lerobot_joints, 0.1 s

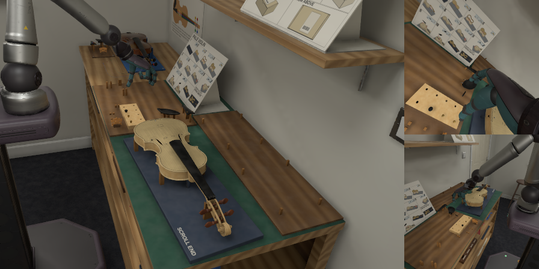R joints -65 22 -49 120 15 10 9, 486 145 183, 0 -1 -100, 100 1 0, 83, tips 15 -4 124, 24 92 126, 7 96 125, -10 40 66, -22 39 60. Torso joints 708. Base. Camera 150 -1195 775, 37 77 -52, 92 -39 8
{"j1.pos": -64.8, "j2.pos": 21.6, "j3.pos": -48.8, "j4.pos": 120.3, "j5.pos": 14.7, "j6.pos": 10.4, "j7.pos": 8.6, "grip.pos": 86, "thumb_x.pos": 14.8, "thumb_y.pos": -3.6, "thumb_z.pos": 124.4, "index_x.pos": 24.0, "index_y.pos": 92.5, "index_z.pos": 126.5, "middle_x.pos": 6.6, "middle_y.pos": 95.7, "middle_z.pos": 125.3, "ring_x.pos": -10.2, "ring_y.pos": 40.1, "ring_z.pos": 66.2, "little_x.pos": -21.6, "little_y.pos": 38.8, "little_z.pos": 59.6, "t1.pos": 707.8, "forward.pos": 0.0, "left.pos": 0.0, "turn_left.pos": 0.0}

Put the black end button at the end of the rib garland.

{"j1.pos": -72.1, "j2.pos": 25.4, "j3.pos": -50.8, "j4.pos": 123.5, "j5.pos": 16.4, "j6.pos": 6.7, "j7.pos": 13.8, "grip.pos": 71, "thumb_x.pos": 14.9, "thumb_y.pos": 3.0, "thumb_z.pos": 124.1, "index_x.pos": 24.0, "index_y.pos": 85.5, "index_z.pos": 125.5, "middle_x.pos": 6.6, "middle_y.pos": 83.7, "middle_z.pos": 125.3, "ring_x.pos": -10.3, "ring_y.pos": 40.2, "ring_z.pos": 65.7, "little_x.pos": -20.9, "little_y.pos": 39.3, "little_z.pos": 59.8, "t1.pos": 707.7, "forward.pos": -0.1, "left.pos": -0.1, "turn_left.pos": 0.0}
